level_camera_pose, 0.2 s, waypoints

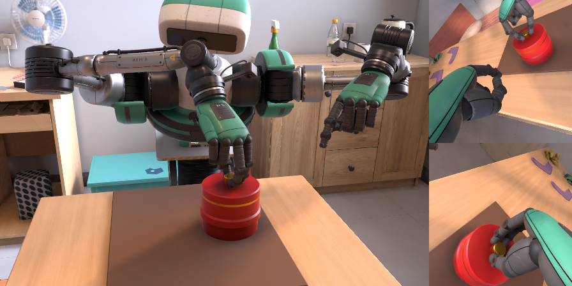R 32 324 681, 0 100 -1, 47 -1 -88, 15, tips 15 30 124, 25 58 126, 5 62 125, -10 43 56, -22 42 51. L 252 283 753, -9 99 -11, 66 14 74, 0, tips 33 -78 95, 29 -110 121, 5 -40 64, -10 -37 59, -22 -37 54. Base. Camera 1194, 0 36 93, 100 0 0
R508581420500600499547499412015t500500500i500500500m500500500r500500500l500500500 L563571438491599489566514574000t500500500i500500500m500500500r500500500l500500500 B500500500

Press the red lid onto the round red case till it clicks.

R508584420499600500547501412000t502523493i496490496m501491496r500499501l500499500 L563571438492599490566513574000t500500501i499501500r500500501
